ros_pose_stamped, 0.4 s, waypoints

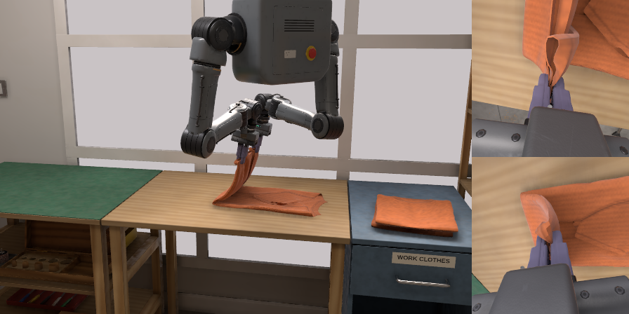R 338 -193 993, 16 10 -98, -84 -52 -19, 8. L 234 -27 992, 16 10 -98, -83 -52 -19, 8. Base. Camera -1243 1182 1478, 76 -61 -24, -63 -78 0
right_pose: {position: {x: 0.3378, y: -0.1930, z: 0.9932}, orientation: {x: -0.869, y: 0.485, z: -0.043, w: 0.083}}
right_gripper: {position: 0.0078}
left_pose: {position: {x: 0.2337, y: -0.0272, z: 0.9920}, orientation: {x: -0.871, y: 0.482, z: -0.047, w: 0.084}}
left_gripper: {position: 0.0076}
base: {forward: 0.0000, left: 0.0000, turn_left: 0.000}

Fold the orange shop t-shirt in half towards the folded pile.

right_pose: {position: {x: 0.3404, y: -0.1914, z: 0.9938}, orientation: {x: -0.869, y: 0.485, z: -0.043, w: 0.081}}
right_gripper: {position: 0.0061}
left_pose: {position: {x: 0.2365, y: -0.0257, z: 0.9925}, orientation: {x: -0.871, y: 0.483, z: -0.047, w: 0.081}}
left_gripper: {position: 0.0063}
base: {forward: 0.0013, left: 0.0010, turn_left: 0.000}
